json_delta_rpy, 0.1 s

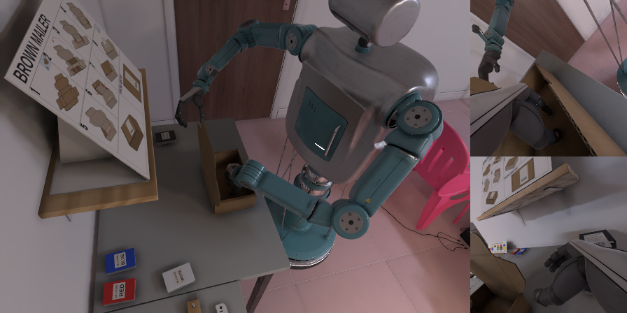R 480 -267 140, 13 87 -48, 99 -15 0, 47, tips 15 17 125, 21 80 126, 4 78 126. L 445 -20 17, 16 -4 -99, 21 98 -1, 17, tips 14 -25 123, 16 -69 124, 6 -44 73. Base. Camera 776 473 822, -38 -56 -73, -87 48 9

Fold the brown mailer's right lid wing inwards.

{"right": {"position": {"x": 3.9, "y": 1.1, "z": -0.6}, "rotation": {"roll": 0.2, "pitch": 0.1, "yaw": -0.3}, "grip": 0.29, "thumb": {"thumb_x": 0.0, "thumb_y": 3.4, "thumb_z": 0.0}, "index": {"index_x": 0.0, "index_y": -4.1, "index_z": 0.0}, "middle": {"middle_x": 0.0, "middle_y": -3.8, "middle_z": 0.0}}, "left": {"grip": 0.25}}
